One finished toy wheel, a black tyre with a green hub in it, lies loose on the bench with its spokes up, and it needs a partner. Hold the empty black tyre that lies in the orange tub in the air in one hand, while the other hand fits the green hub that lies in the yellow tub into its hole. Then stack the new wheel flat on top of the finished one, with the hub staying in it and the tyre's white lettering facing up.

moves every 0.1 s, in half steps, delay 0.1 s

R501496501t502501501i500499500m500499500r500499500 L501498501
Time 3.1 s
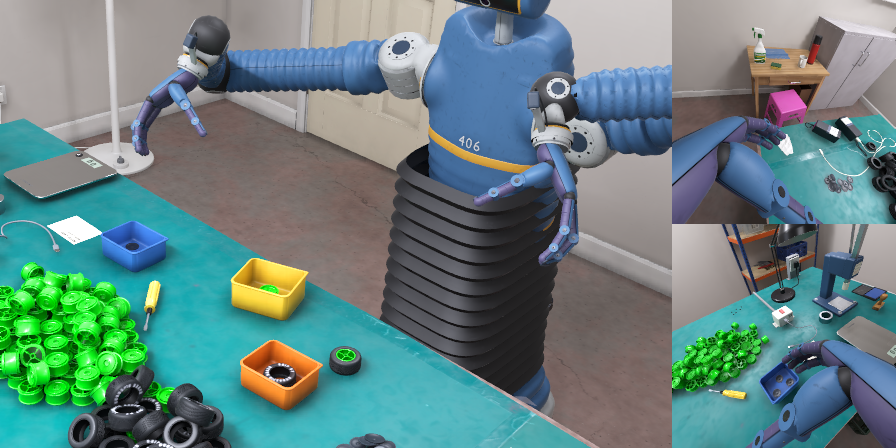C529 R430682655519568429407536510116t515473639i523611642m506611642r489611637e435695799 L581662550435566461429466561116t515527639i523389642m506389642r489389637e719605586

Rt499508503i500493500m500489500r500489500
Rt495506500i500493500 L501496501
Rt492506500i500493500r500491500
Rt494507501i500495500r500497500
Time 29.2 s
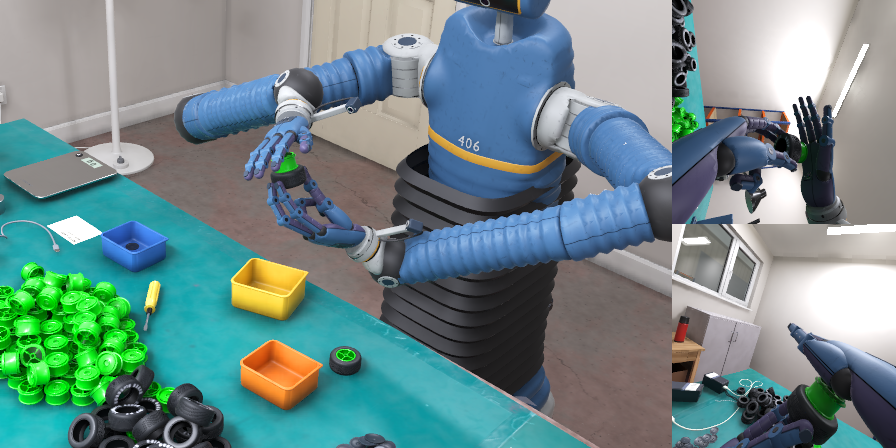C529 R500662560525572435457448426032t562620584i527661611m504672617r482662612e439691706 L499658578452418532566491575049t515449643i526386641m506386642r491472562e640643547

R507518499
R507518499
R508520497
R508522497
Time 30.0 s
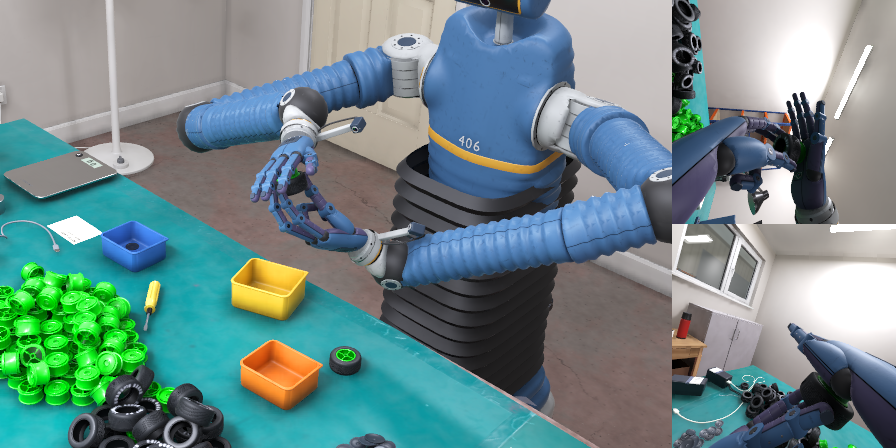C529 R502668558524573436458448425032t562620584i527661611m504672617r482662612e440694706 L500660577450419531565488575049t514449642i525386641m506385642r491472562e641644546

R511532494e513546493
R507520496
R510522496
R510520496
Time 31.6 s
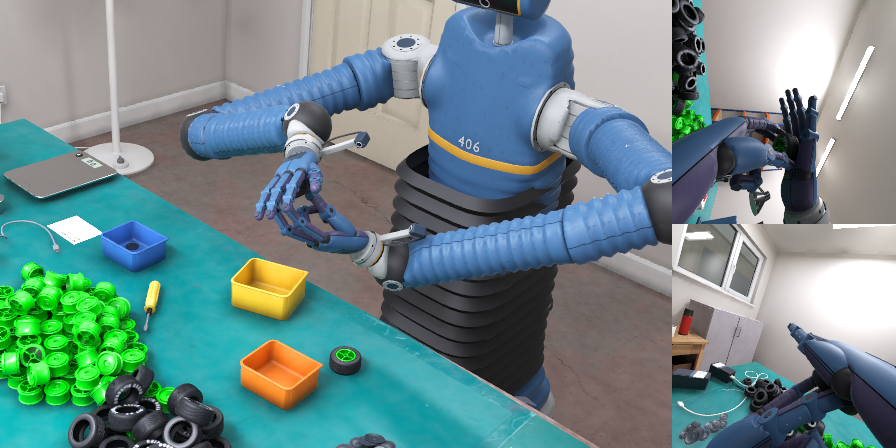C529 R504675557524573437458449425032t562620584i527661611m504672617r481662612e441698705 L500661577449419530564487575049t513448642i525385641m506384642r491472562e641644546

hold
Rr501501500
hold
hold
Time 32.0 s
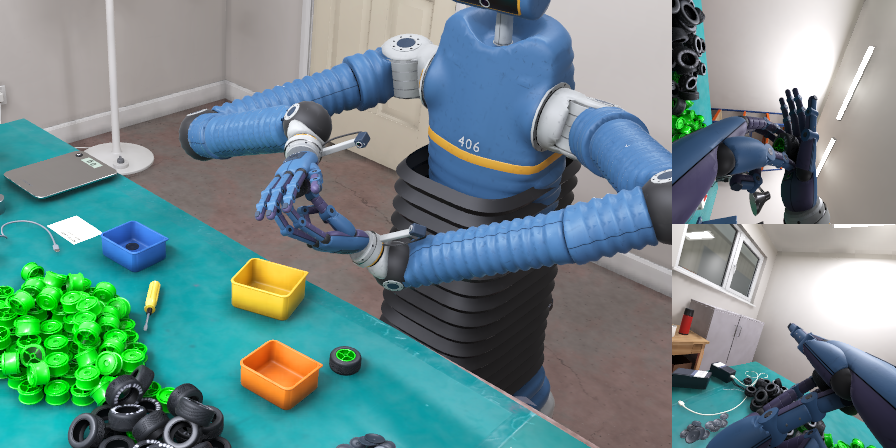C529 R504675557524574437458449425032t562620584i527661611m504672617r482664611e441698705 L500661577449419530564487575049t513448642i525385641m506384642r491472562e641644546

R503500500r500500499
R496478504r500500501
R484452510r499501499
R477432517r500499501 L496484507494502503500
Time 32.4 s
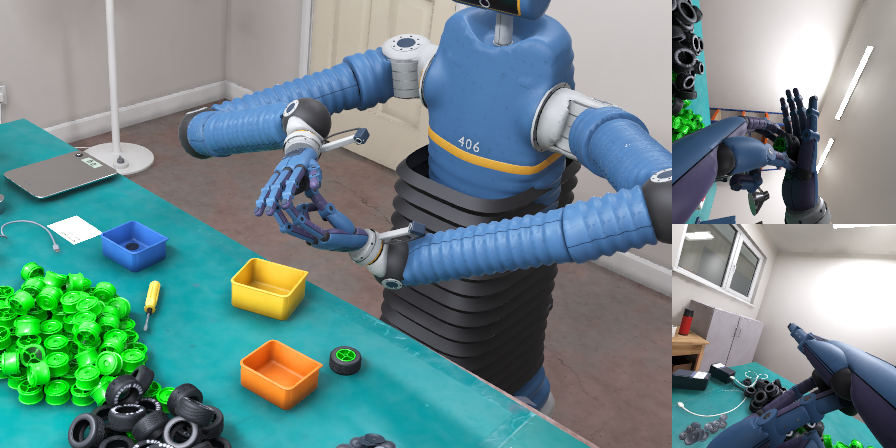C529 R503671558525573436458449425032t562620584i527661611m504672617r482664611e440695705 L500659578451419531565489575049t514449642i526385641m506384642r491472562e640643546

R469420528496504499500 L504496501492502494500
R465428541497506500500 L513502499489502486500
R463450559499512499500 L518504496483500477500
R463476573499518499500 L523506494480500472500
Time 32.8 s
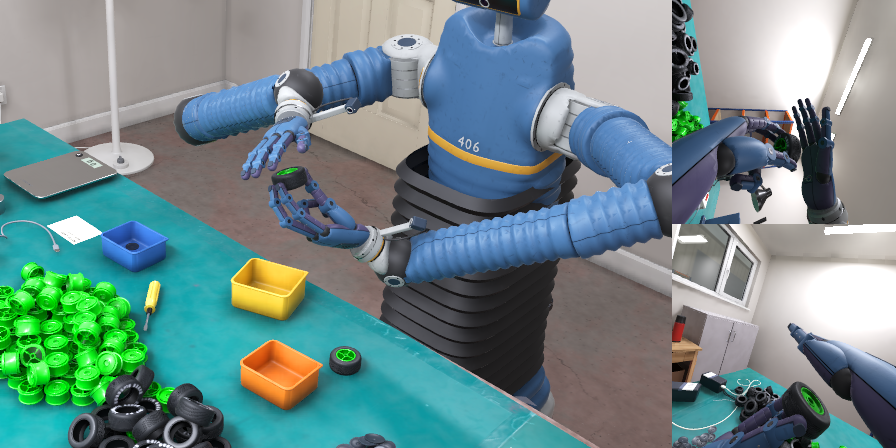C529 R496657564523572434455448428032t562620584i527661611m504672617r482662613e436688711 L501659578446424536565489575049t515449643i526385641m506385642r491472562e646639547

R462496580500520500500 L523506494477500469500
R463506579500520500500 L521506493477500466500
R467508572500518500500 L521504493477500466500
R473508561501516501500 L523504494477500469500
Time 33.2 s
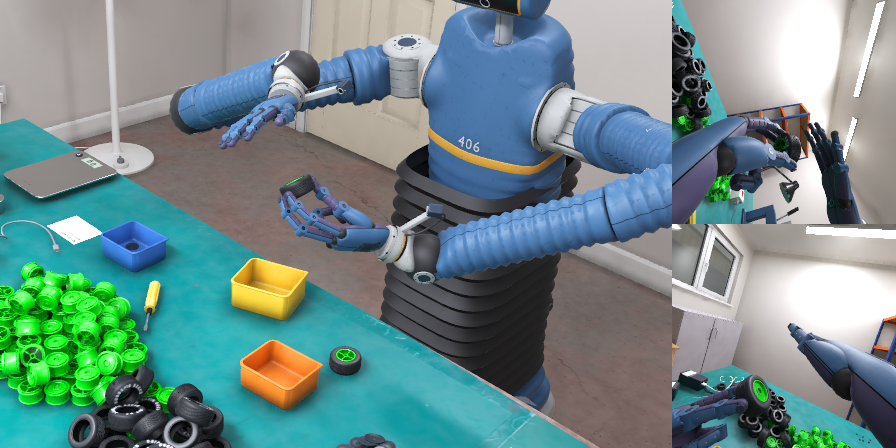C529 R488657579514571431445447435032t562620584i527661611m504672617r482662612e432690724 L505662576431445546562486577049t515449643i526385641m506385642r491472562e660629551

R480504548501514501500 L521504496477500469500
R484502535501510501500 L520504494479500467500
R490500521 L520502494477500466500e540452526
L520502494477500466500
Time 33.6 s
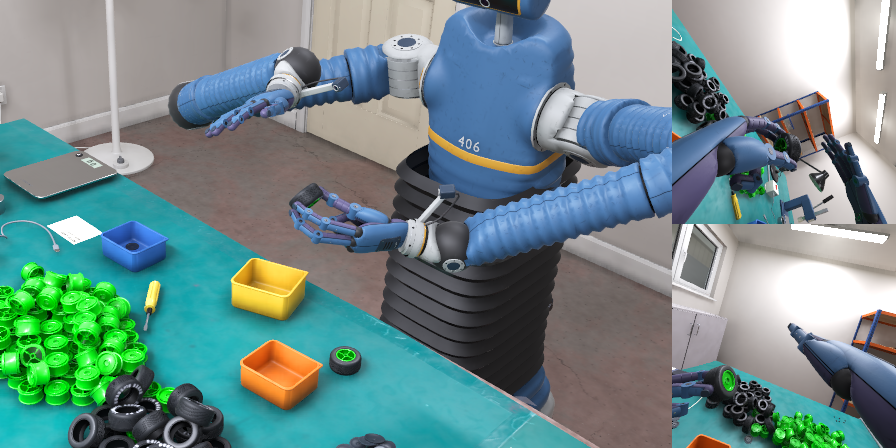C529 R483658588507571430440447440032t562620584i527661611m504672617r482662612e430690730 L508665575421469552559483579049t515449643i526385641m506385642r491472562e670619556

L518502496476500467500
L517504497477500469500
L517506497476502470500
L516508496475504469500
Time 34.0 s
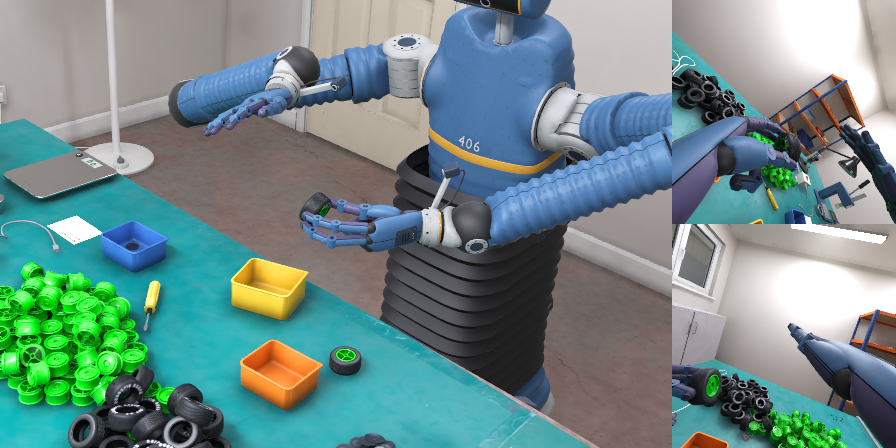C529 R483659588507571430440447440032t562620584i527661611m504672617r482662612e430690730 L512668574417497555555483582049t515449643i526385641m506385642r491472562e675606563

L516508496473504470500
L514510497472506472500
L513514496472508474500
L511518494470510476500
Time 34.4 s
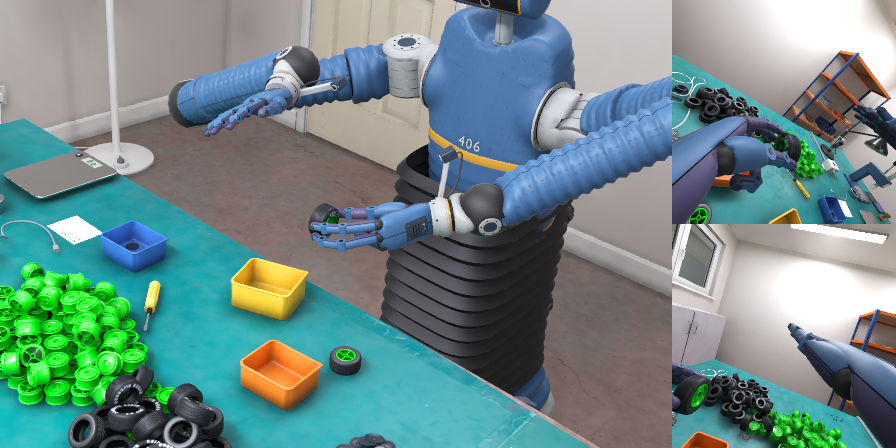C529 R483658588507571430440447440032t562620584i527661611m504672617r482662612e430690730 L516673572421525556555487583049t515449643i526385641m506385642r491472562e675594571

L511518494468512479500
L511520494468514482500
L510522496469516483500
L509524494470518484500
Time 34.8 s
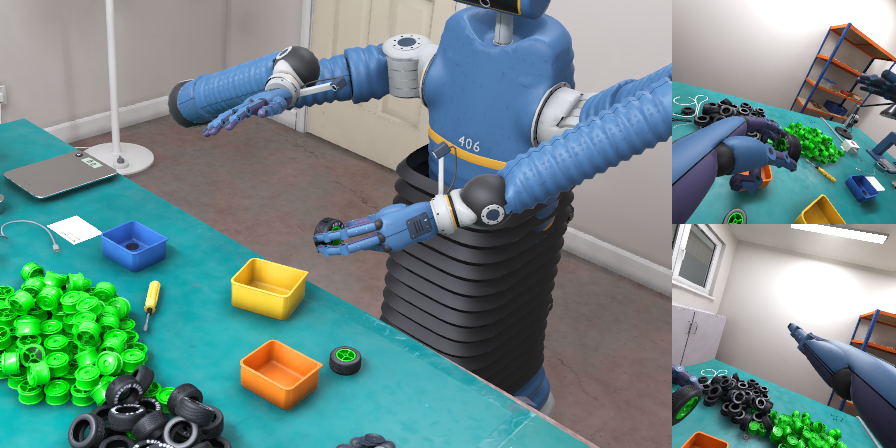C529 R483659588507571430440447440032t562620584i527661611m504672617r482662612e430690730 L519679571431548555561496579049t515449643i526385641m506385642r491472562e673590573

L509526494469520486500
L509526494469520489500
L507526496469520489500
L507526496469520489500
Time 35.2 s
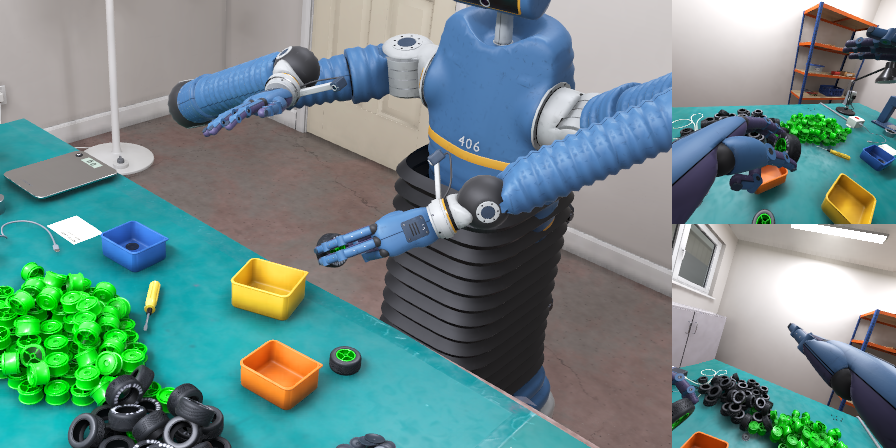C529 R483659588507572430440447440032t562620584i527661611m504672617r482662612e430690730 L521686569445566551572506569049t515449643i526385641m506385642r491472562e677600567

L508526497469520489500e506556469
L507528499470520487500
L506526500470520487500
L507528499469520489500
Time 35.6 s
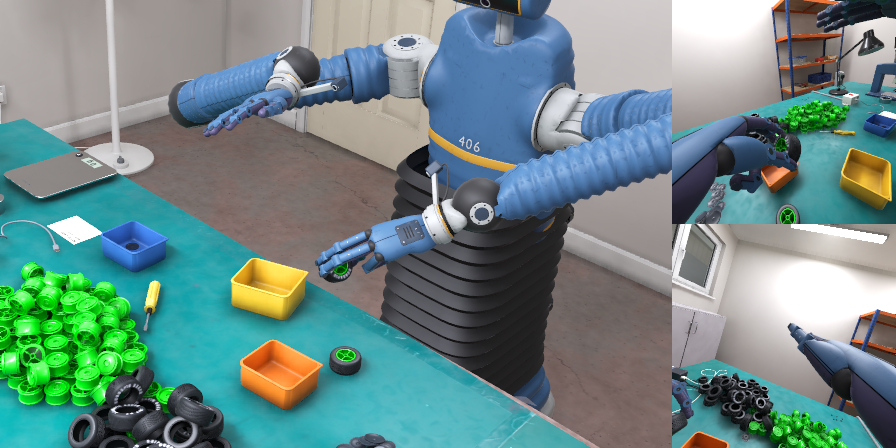C529 R483658588507572430440447440032t562620584i527661611m504672617r482662612e430690730 L523693567459581542582513556049t515449643i526385641m506385642r491472562e678608563

L507528499469520489500
L507530499469520489500
L508530500470520487500
L508530500470520487500
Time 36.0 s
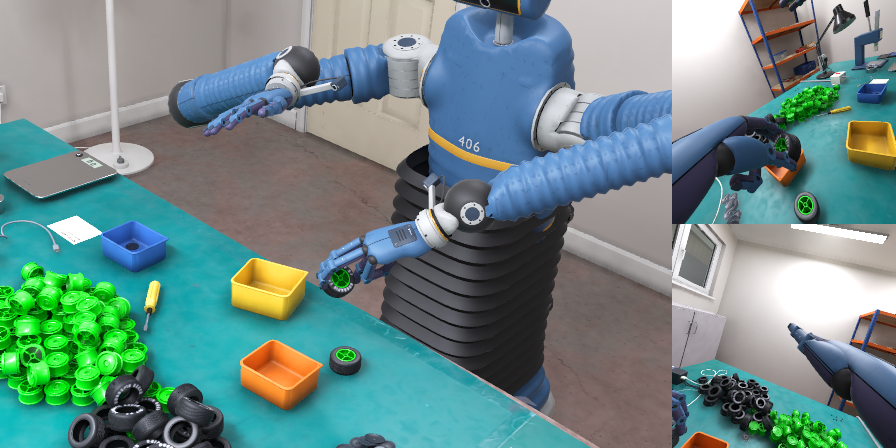C529 R483658588507571430440447440032t562620584i527661611m504672617r482662612e430690730 L526701565471592528590516540049t515449643i526385641m506385642r491472562e674607563

L507530501470520487500
L507528501469520489500
L508530500469520489500e473508490
L508530500469520489500e479522484
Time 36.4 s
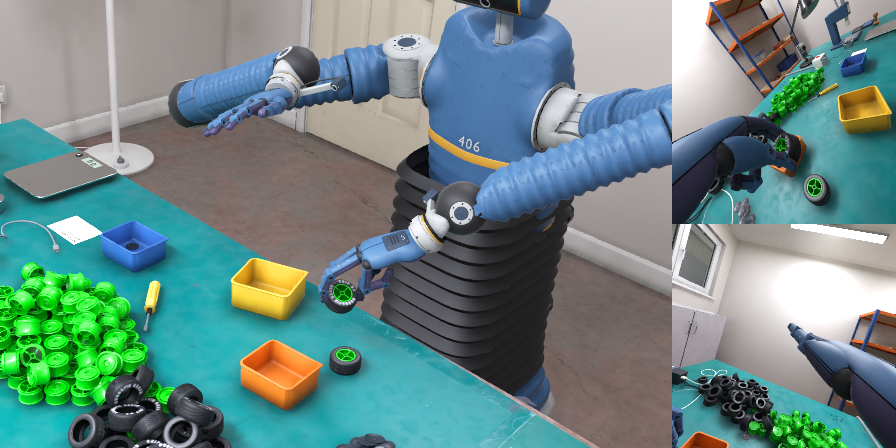C529 R483659588507572430440447440032t562620584i527661611m504672617r482662612e430690730 L528708564483598510596514523049t515449643i526385641m506385642r491472562e669604563

L508532497470520487500e472512489
L507530499470520487500
L508528500472518489500
L507524501475516491500
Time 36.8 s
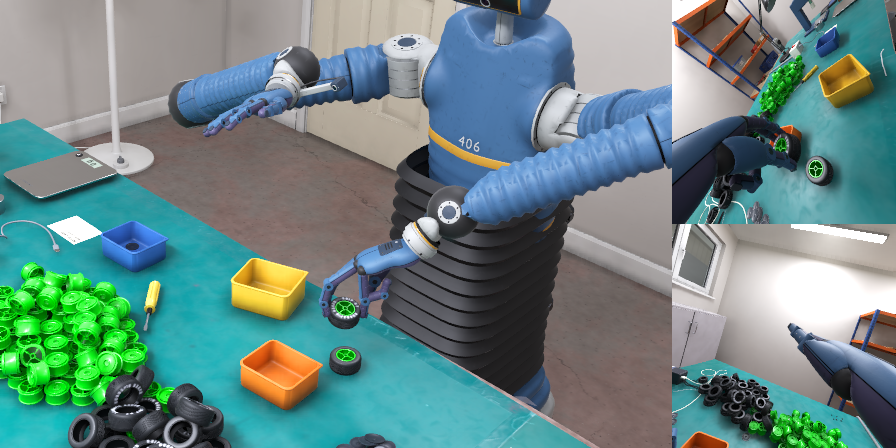C529 R483658588507572430440447440032t562620584i527661611m504672617r482662612e430690730 L530716562492599491599508506049t515449643i526385641m506385642r491472562e664605562

L506518503479514493500
L504514501484512493500
L504506501490506496500
L501500501
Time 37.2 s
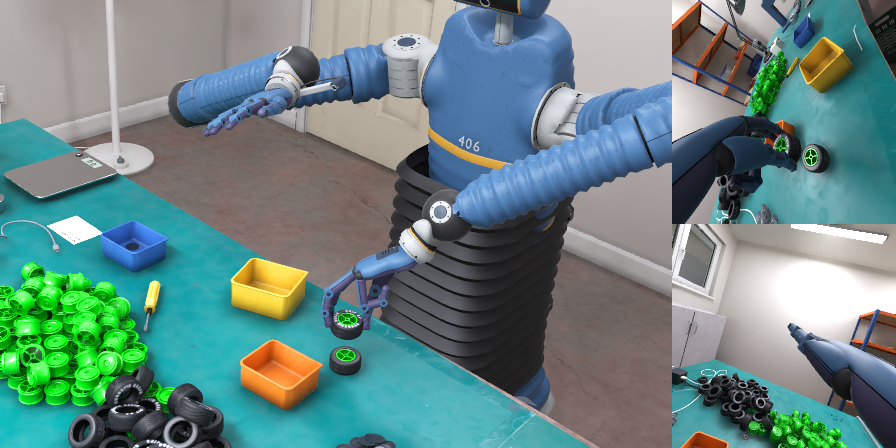C529 R483659588507571430440447440032t562620584i527661611m504672617r482662612e430690730 L531720561496597478600503496049t515449643i526385641m506385642r491472562e661604562

hold
hold
L500506503
L500518503
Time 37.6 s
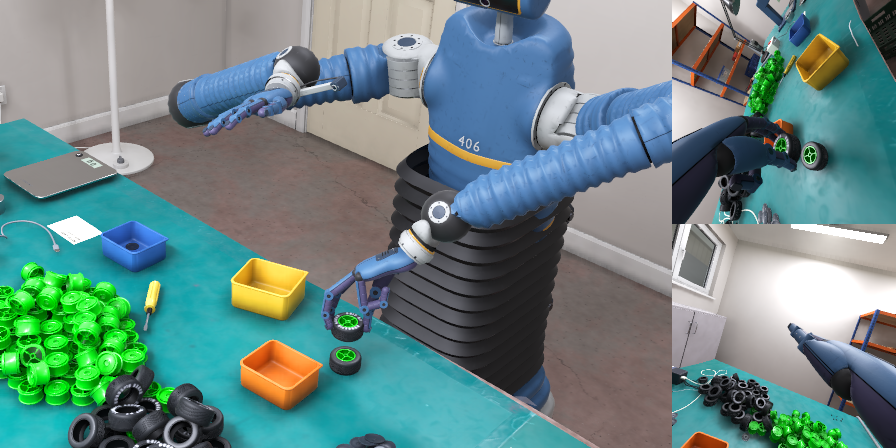C529 R483658589507571430440447440032t562620584i527661611m504672617r482662612e430690730 L531721561496597477600503496049t515449643i526385641m506385642r491472562e661605561

L501530501499500499500
L501536501
L501534504499500499500
L501528504
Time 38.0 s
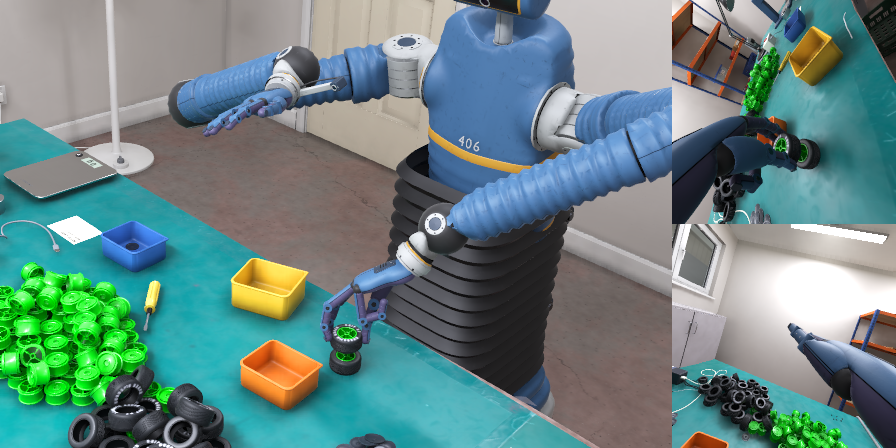C529 R483659588507572430440447440032t562620584i527661611m504672617r482662612e430690730 L532728561497597476600502496049t515449643i526385641m506385642r491472562e659610558

L503518503
L501512501
L500506503
L500504503
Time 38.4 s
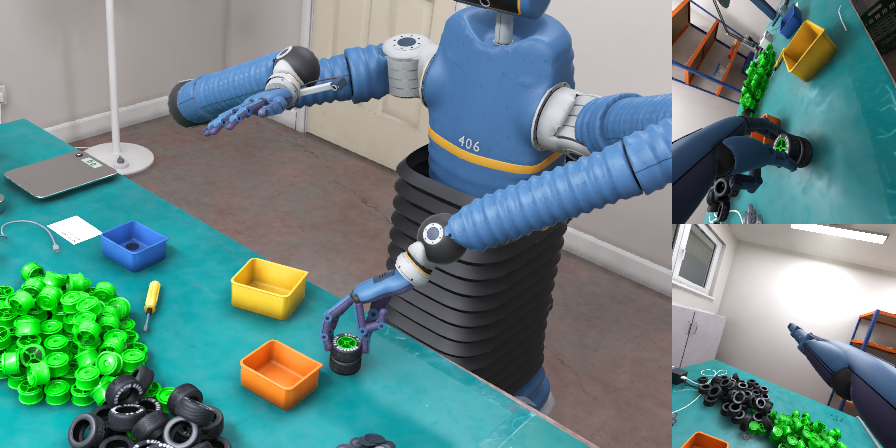C529 R483658588507571430440447440032t562620584i527661611m504672617r482662612e430690730 L532732561497597476600502496049t515449643i526385641m506385642r491472562e659614557

hold
hold
hold
Lt502520502i501484494m500487498
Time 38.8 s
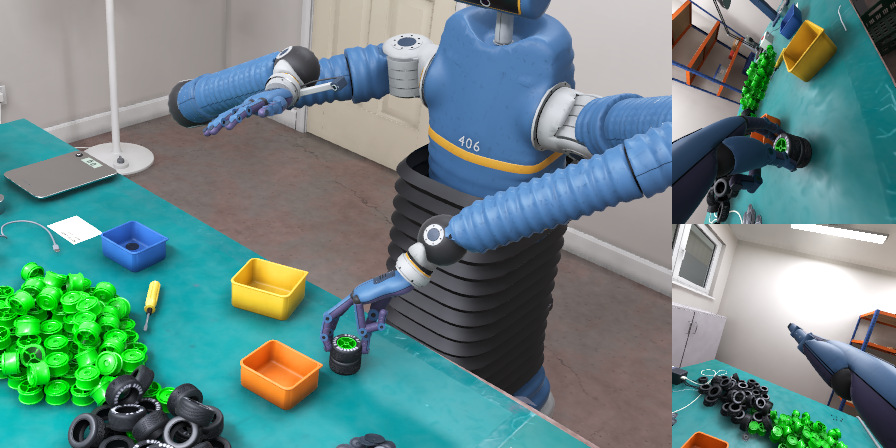C529 R483659588507571430440447440032t562620584i527661611m504672617r482662612e430690730 L532732561497597476600502496049t515449643i526385641m506385642r491472562e659614556

Lt504530503i502482493m499483496
Lt505532502i502482492m499481494
L499498501t500513500i500494497m499489498
Lt497494499i498503501m500498502
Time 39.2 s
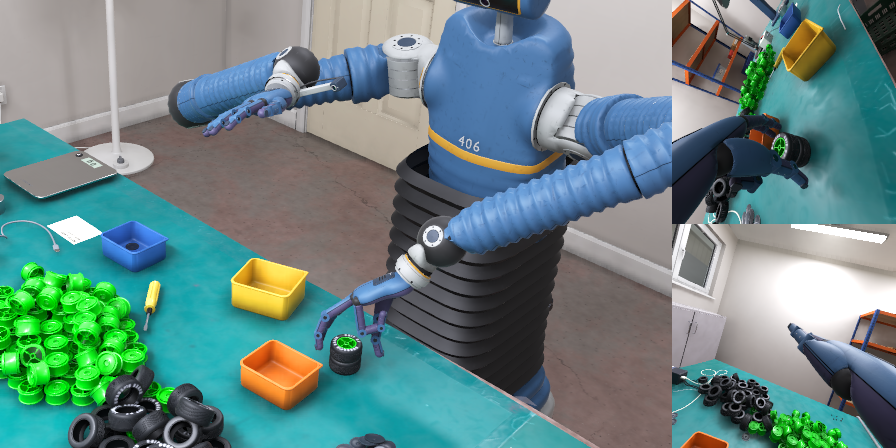C529 R483659588507572430440447440032t562620584i527661611m504672617r482662612e430690730 L532733561497597476600502496096t519477648i527367633m505365637r491472562e659614556

Lt496488496i497505502m500503503
Lt497494501i498504502m501505502
Lt499494502
Lt500495501
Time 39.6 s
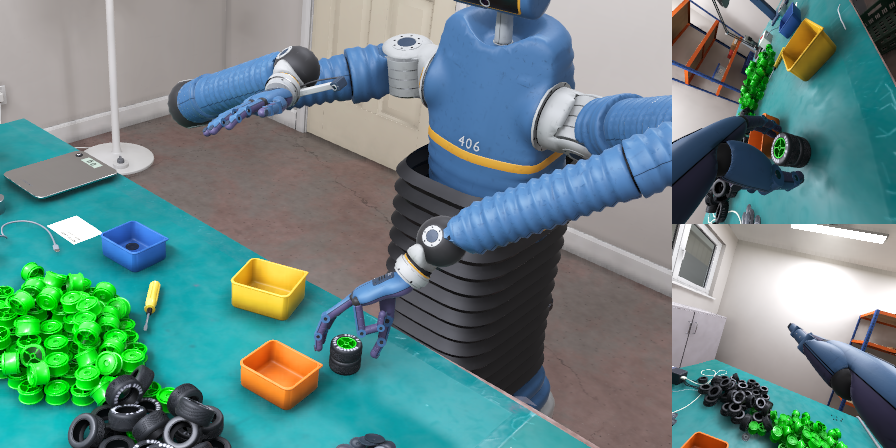C529 R483658588507571430440447440032t562620584i527661611m504672617r482662612e430690730 L532733561497597476600502496081t515467647i525372636m506369641r491472562e658614556

Lt500495499
Lt501495499
Lt501495499
Lt501495499
L500486503t501495499
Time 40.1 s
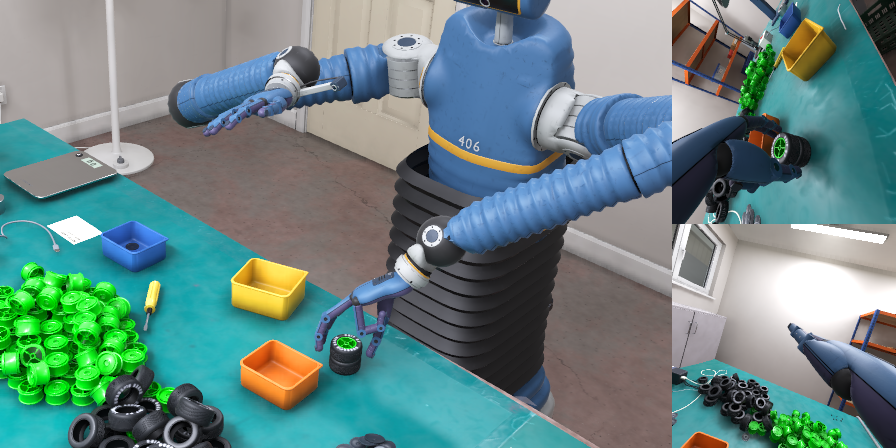C529 R483659588507571430440447440032t562620584i527661611m504672617r482662612e430690730 L532733561497597476600502496072t516458646i525372636m506369641r491472562e658614556

L500470503t501495499
L504450504t501495499e507468516
R501496504 L511432506499500501500t501495499
L525424509496500504500
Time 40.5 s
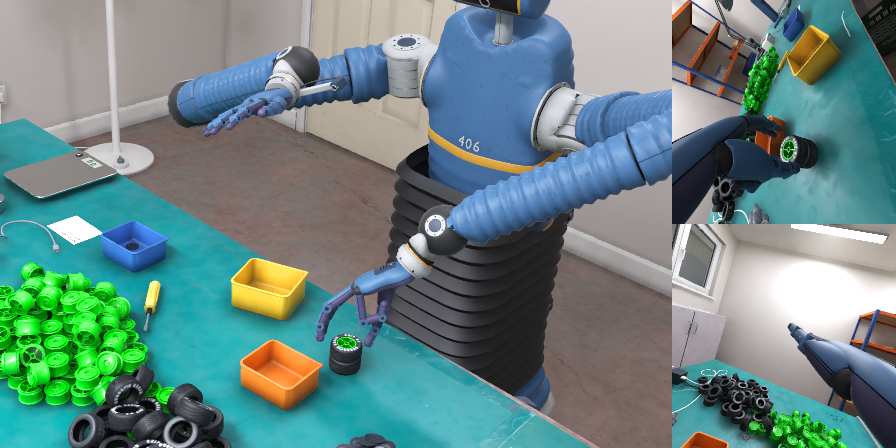C529 R483659588507571430440447440032t562620584i527661611m504672617r482662612e430690730 L532724561497597476600502496066t517452644i525372636m506369641r491472562e662608560

L540426514491500508500t500499500
L554434517489500511500t500501500
L558438519489500511500t499502500
L557444517489500511500
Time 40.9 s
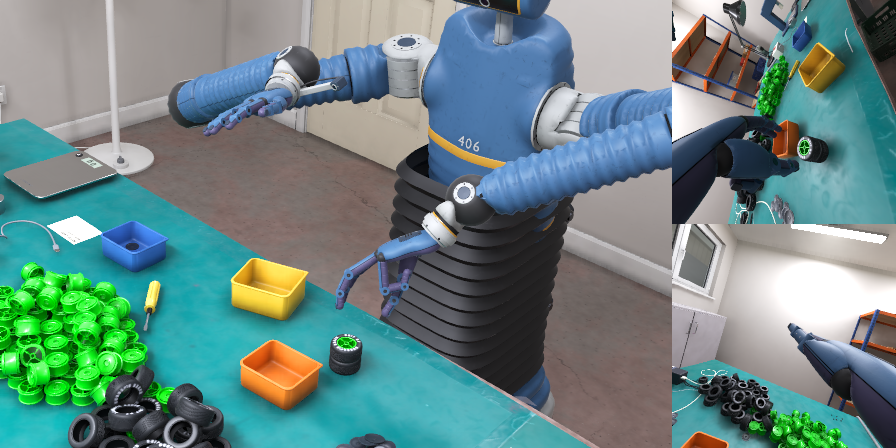C529 R483659589507571430440447440032t562620584i527661611m504672617r482662612e430690730 L542710564489594469599509495065t517451644i525372636m506369641r491472562e681607564

L549450516489500508500t500499500
L540460514491500506500t501498500
L530468513493500504500
L518478510496500504500t500501500
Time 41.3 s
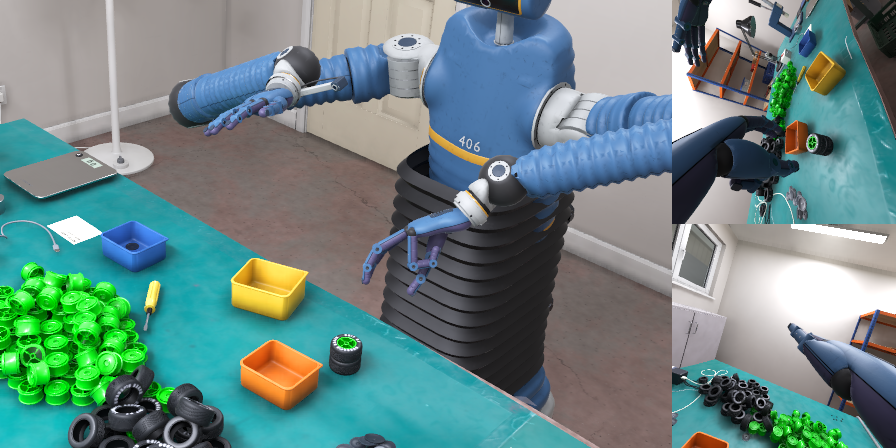C529 R483658589507571430440447440032t562620584i527661611m504672617r482662612e430690730 L550701566484591463599515494064t518450644i525372636m506369641r491472562e695611568

L510488504t499502500
hold
Lt500499500
Lt501498500
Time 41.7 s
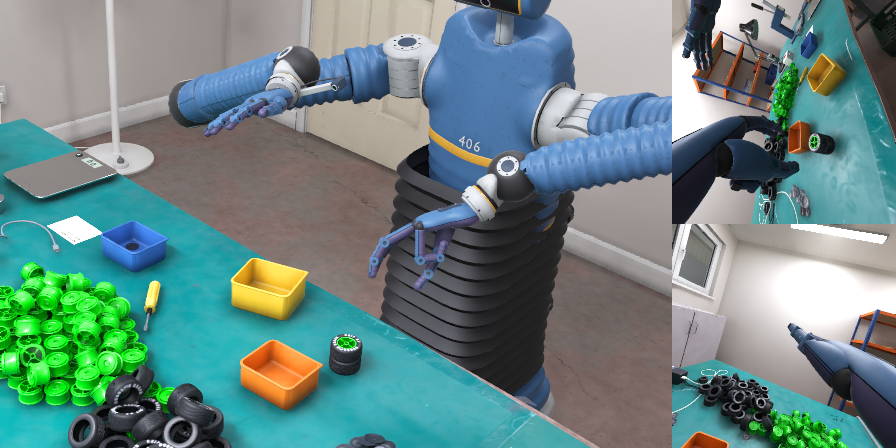C529 R483659588507572430440447440032t562620584i527661611m504672617r482662612e430690730 L552700566483591462599516494066t517452644i525372636m506369641r491472562e698612568

hold
Lt500501500
Lt499503500
Lt499502500
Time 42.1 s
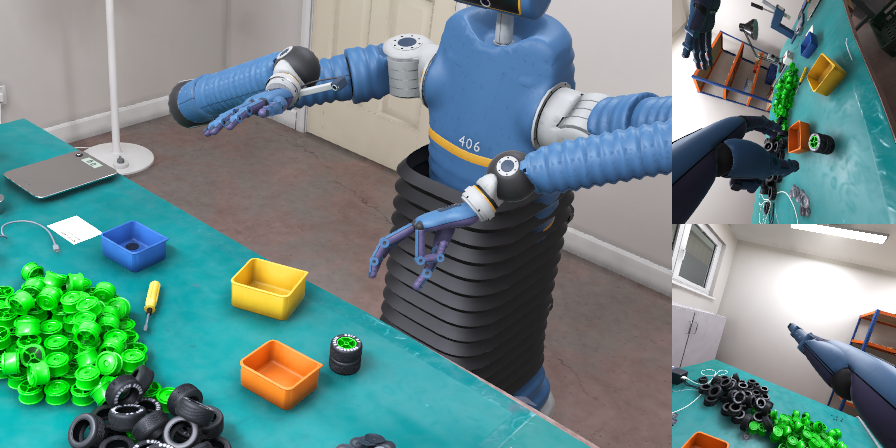C529 R483659588507571430440447440032t562620584i527661611m504672617r482662612e430690730 L552700566483591462599516494066t517451644i525372636m506369641r491472562e698612568

Lt500499500
Lt501496500
Lt501497500
Lt500502500
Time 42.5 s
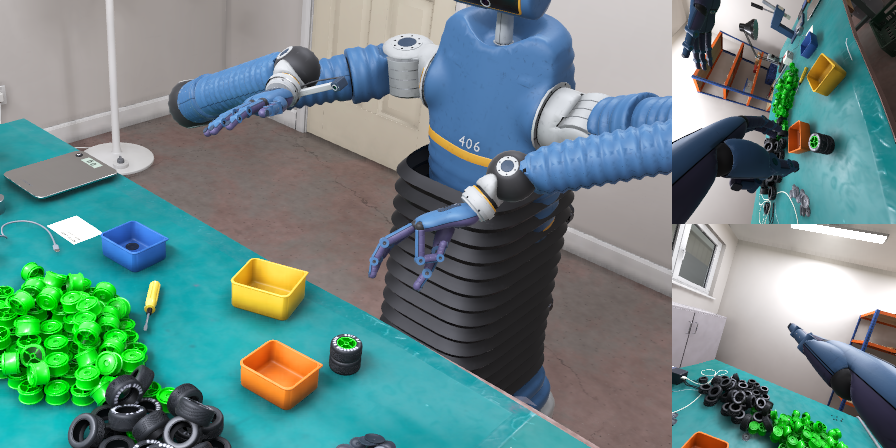C529 R483659588507571430440447440032t562620584i527661611m504672617r482662612e430690730 L552700566483591462599516494064t517449644i525372636m506369641r491472562e698612568

Lt499507500
Lt499505500
Lt500497500
hold
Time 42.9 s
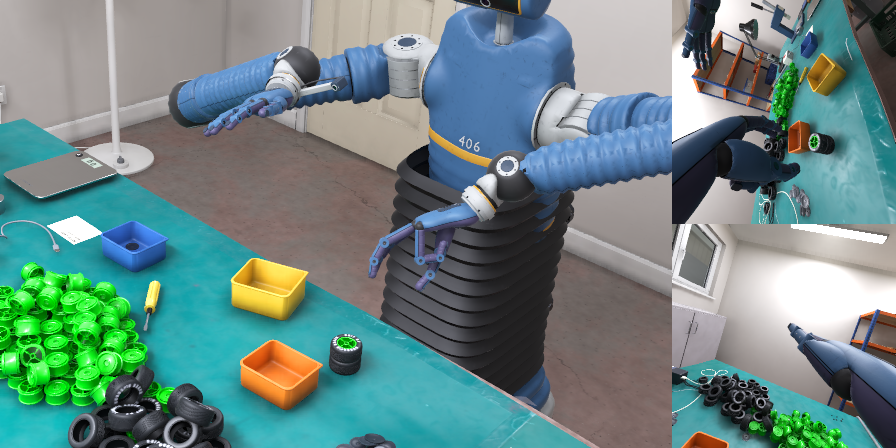C529 R483659588507571430440447440032t562620584i527661611m504672617r482662612e430690730 L552700566483591462599516494068t517454645i525372636m506369641r491472562e698612568

hold
Lt500503500
Lt499506500
Lt499504500
Lt501496500
Lt501495500
Lt501497499
Lt499506500
Lt499504500
Lt500498500
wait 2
Lt500502500
Lt499504500
Lt500503500
Lt500498500
Lt501495499
Lt501497500
done
